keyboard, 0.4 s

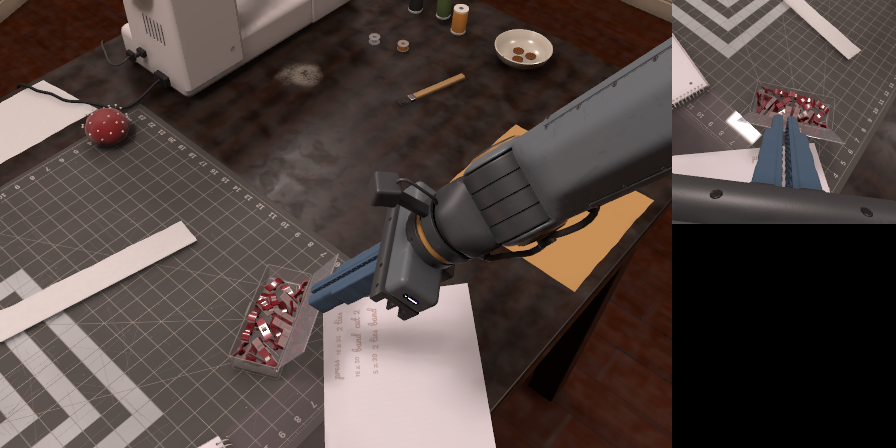R -11 666 451, -62 77 13, 20 0 98, 4. Camera 1682, 0 77 64, 100 0 0

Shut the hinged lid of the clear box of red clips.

> d13 f29 s1 z3
